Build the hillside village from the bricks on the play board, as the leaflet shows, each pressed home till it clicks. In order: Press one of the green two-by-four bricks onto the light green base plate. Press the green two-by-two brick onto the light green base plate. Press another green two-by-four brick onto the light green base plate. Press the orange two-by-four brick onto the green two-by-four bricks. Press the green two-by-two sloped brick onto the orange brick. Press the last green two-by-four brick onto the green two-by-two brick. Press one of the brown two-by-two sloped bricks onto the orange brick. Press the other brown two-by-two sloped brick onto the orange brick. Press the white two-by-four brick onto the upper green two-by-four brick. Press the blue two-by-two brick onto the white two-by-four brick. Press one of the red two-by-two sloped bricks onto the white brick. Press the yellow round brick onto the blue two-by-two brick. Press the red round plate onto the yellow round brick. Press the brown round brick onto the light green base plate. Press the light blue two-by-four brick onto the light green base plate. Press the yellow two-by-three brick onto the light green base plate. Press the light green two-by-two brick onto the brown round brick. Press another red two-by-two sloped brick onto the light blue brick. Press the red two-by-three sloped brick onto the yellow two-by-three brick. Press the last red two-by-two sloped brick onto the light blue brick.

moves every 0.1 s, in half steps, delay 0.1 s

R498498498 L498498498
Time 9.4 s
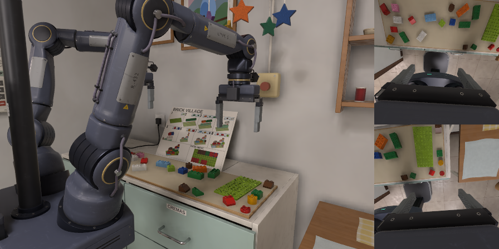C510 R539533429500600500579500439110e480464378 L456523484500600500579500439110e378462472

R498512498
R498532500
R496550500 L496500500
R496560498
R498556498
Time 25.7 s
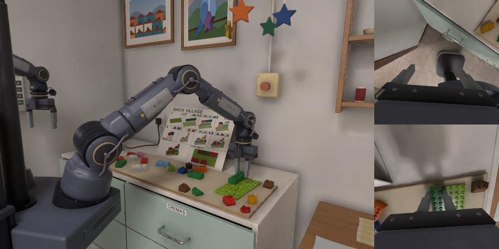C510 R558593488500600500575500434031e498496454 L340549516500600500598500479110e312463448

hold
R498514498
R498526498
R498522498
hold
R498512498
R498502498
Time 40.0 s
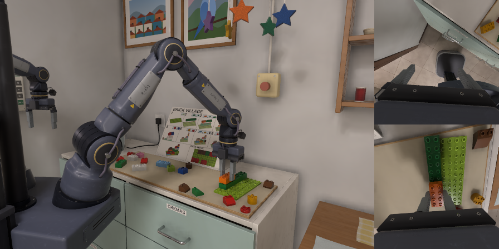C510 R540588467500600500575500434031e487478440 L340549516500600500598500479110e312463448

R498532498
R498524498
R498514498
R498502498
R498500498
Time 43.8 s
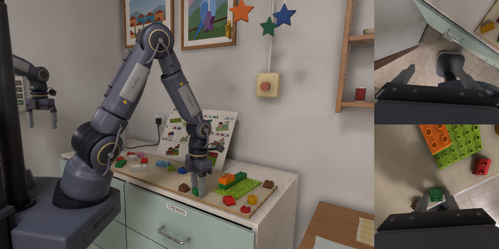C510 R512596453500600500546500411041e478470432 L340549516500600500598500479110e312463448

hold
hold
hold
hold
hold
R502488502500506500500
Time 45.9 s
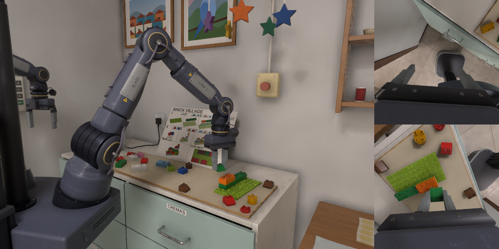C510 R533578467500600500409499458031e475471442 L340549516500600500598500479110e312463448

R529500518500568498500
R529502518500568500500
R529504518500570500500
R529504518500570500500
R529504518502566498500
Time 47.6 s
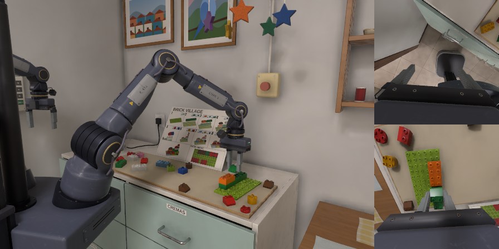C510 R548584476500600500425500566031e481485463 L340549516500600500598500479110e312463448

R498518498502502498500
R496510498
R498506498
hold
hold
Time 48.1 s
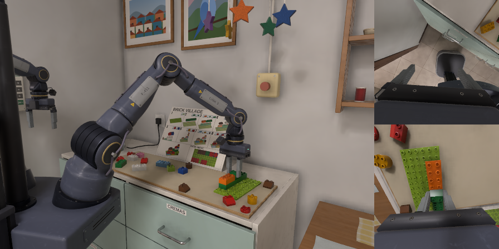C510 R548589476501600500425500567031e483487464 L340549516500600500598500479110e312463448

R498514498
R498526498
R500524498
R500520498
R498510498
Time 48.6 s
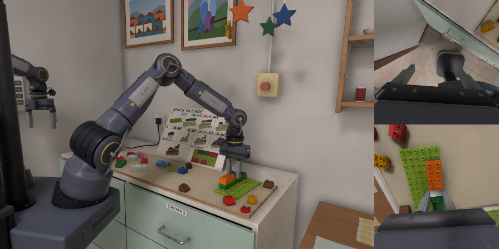C510 R548590476501600501425500567031e483488464 L339549516500600500598500479110e312463448

R498502498
R498500498
hold
hold
R498500498500500502510
hold
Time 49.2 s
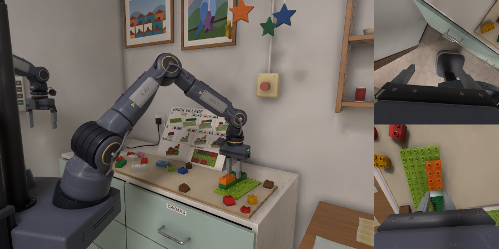C510 R548590476501600501425500567031e483488464 L340549516500600500598500479110e312463448

hold
hold
hold
R500498498
R500492498
R496464500500498500500
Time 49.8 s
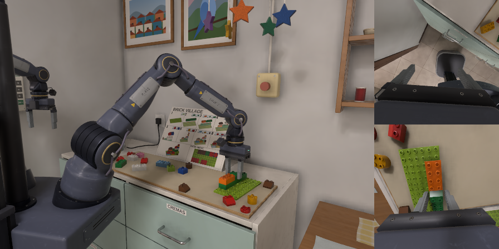C510 R548590476500600500425500567041e483488464 L340549516500600500598500479110e312463448

R488440503500492498500
R459446515500468498500
R432470525500444500500
R418486530500432500500
R416492532498430500500
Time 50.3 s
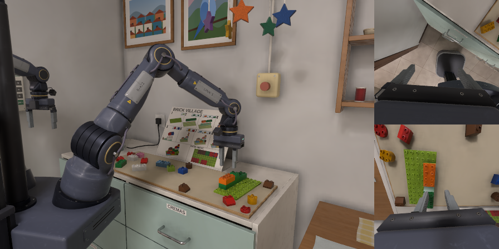C510 R540580479501600501412500548041e476480460 L340549516500600500598500479110e312463448

R416496532498430500500
R418498532500430500500
R416498532500430502500
R418498532500430502500
R418500532500430500500
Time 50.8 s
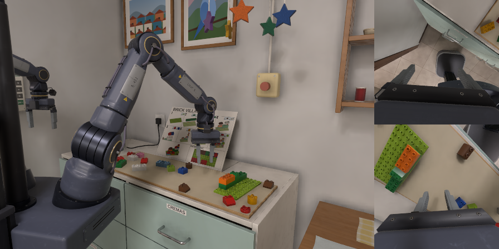C510 R518579488500600500401500484041e467471453 L340549516500600500598500479110e312463448

R416500532500430500500
R418500532500432500500
R418502532500432500500
R418502530500432502500
R420502530500432502500
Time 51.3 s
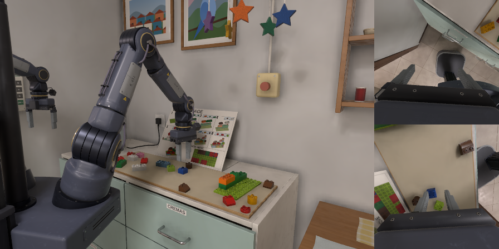C510 R496579498501600500431501427041e462468450 L340549516500600500598500479110e312463448

R420502532500432500500
R418504532500432500500
R416504532500430500500
R420504530500432500500
R418504532500430500500
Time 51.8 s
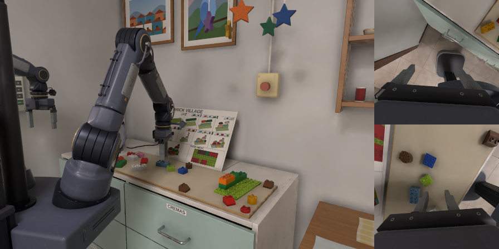C510 R474581507500600500489500401041e458468452 L340549516500600500598500479110e312463448

R418506532500430500500
R418506532500430500500
R418506530500432502500
R420506532500432502500
R420508532500430500500
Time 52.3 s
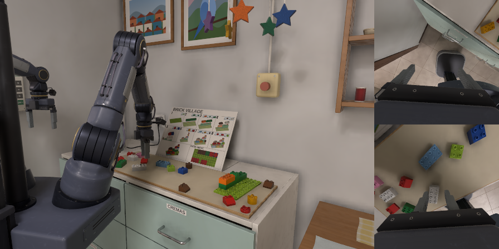C510 R452582516500600500552500414041e454470459 L340549516500600500598500479110e312463448

R418510532500430500500
R418510532500432500500
R426510529500436500500
R434512525500442502500
R445514520500454502500
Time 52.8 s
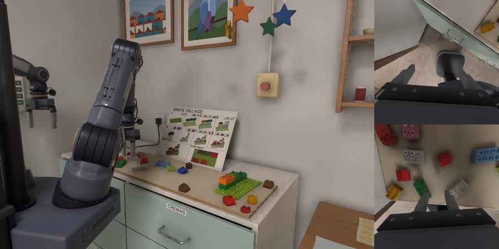C510 R431585525501600500592499462041e448475468 L340549516500600500598500479110e311463448

R465514513502470500500
R482508505502484500500
R494502500
hold
hold
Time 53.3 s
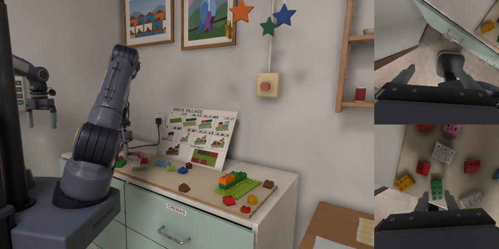C510 R422588529500600500599500487041e445478473 L340549516500600500598500479110e311463448

hold
hold
R504498498
hold
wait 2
R500518498
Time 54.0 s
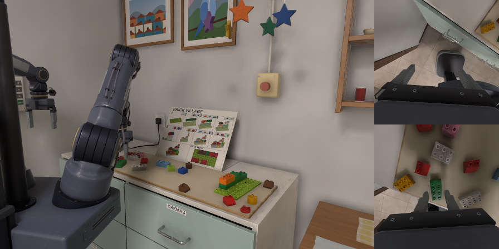C510 R422588528500600500599500487041e446478473 L340549516500600500598500479110e311463448

R500534496500502500500
R502536496
R502526498
R502516496
hold
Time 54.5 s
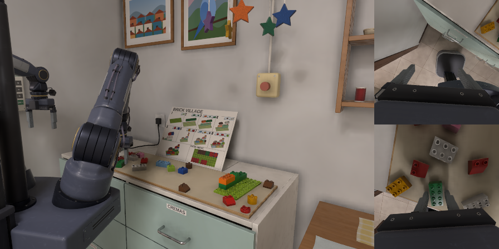C510 R422595528500600500599500486041e444481477 L340549516500600500598500479110e311463448

hold
R500498498
R500498498500500502460
hold
R502498498500500500500
hold
R502496498
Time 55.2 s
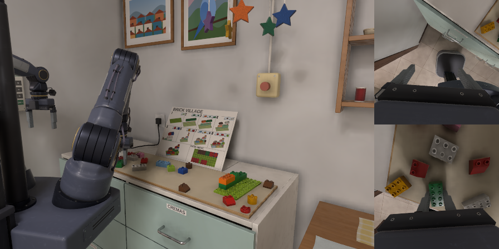C510 R422596528500600500599500486031e445481477 L340549516500600500598500479110e311463448

R518476493500502500500
R537454487500504500500
R570448475500510500500
R598456467500512500500
R616470462500514500500
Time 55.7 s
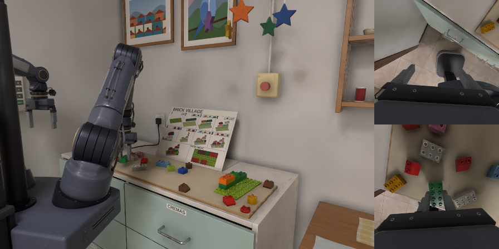C510 R430588526500600500598500482031e450477470 L340549516500600500598500479110e311463448

R618482461500516500500
R617488459500516500500
R616488462500514500500
R616488462498514498500
R618490461498514498500
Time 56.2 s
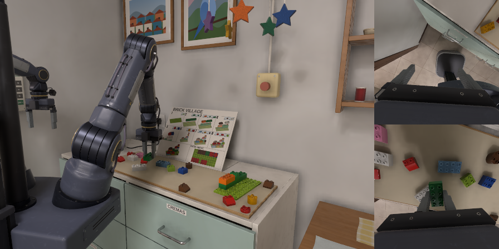C510 R462583515499600501595501469031e464472456 L340549516500600500598500479110e312463448

R619492459500516500500
R619492459500516500500
R620492461500516498500
R618492463500514498500
R620492461500514500500
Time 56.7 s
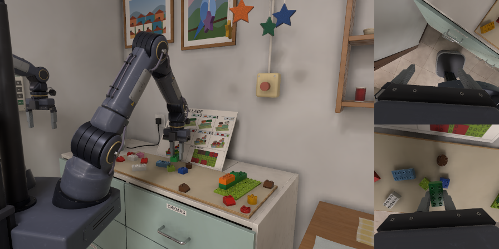C510 R493581505500600500590500456031e473472448 L340549516500600500598500479110e312463448

R617494459500514500500
R615496460500516498500
R616496462500516498500
R616496462502514500500
R616498462502514500500
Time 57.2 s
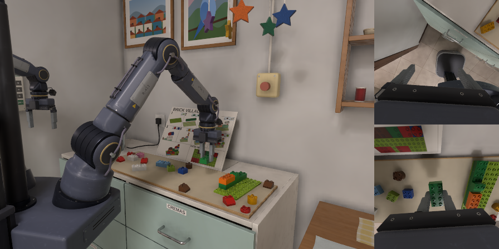C510 R526580495500600500583500444031e482477446 L340549516500600500598500479110e312463448

R610502462500514498500
R598506467500512498500
R572510475500510498500
R547512483500506500500
R522508492
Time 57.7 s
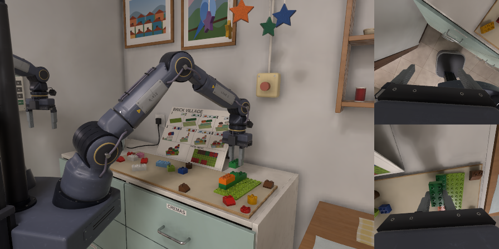C510 R553581486500600500576500435031e494487448 L340549516500600500598500479110e312463448

R506502498
R498498498500502498500
hold
hold
hold
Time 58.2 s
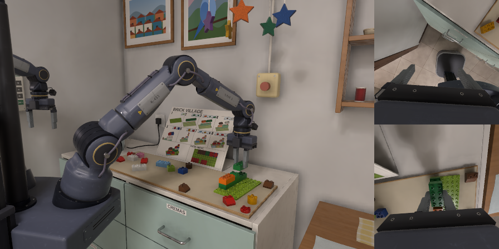C510 R556582484500600500574500433031e495489448 L340549516500600500598500479110e312463448

hold
R498496500
R496496500
hold
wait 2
R500514500
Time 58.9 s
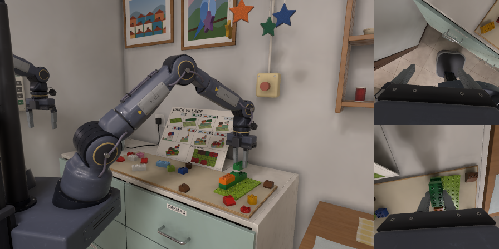C510 R555582485500600500574500433031e495489449 L340549516500600500598500479110e312463448

R500528500
R498528500
R496516498502498500500
R496510496
R498506496500500500500
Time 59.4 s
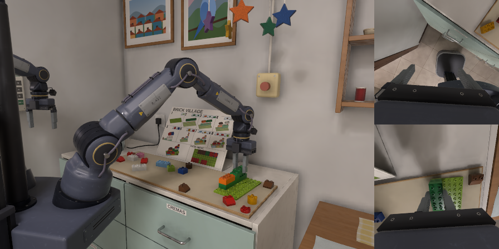C510 R555588485500600501575500434031e496491450 L340549516500600500598500479110e312463448

R498502498
hold
hold
R498516498
R500530498
R500532498
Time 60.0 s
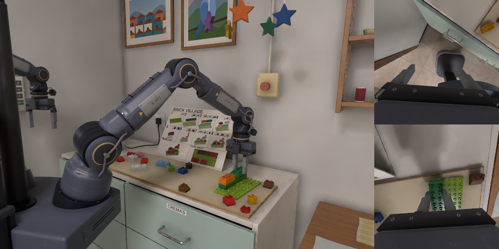C510 R555589485500600500575500434031e497491450 L340549516500600500598500479110e312463448

R498524498
R498514498
R498502498
R498500498
hold
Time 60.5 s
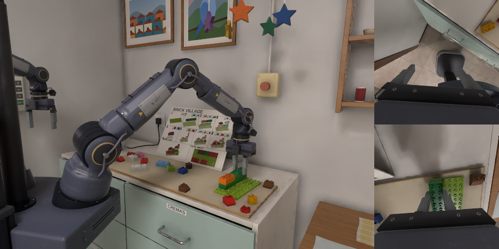C510 R555589485500600501575500434031e497491450 L340550516500600500598500479110e312463448

hold
hold
R498500498500500500510
hold
hold
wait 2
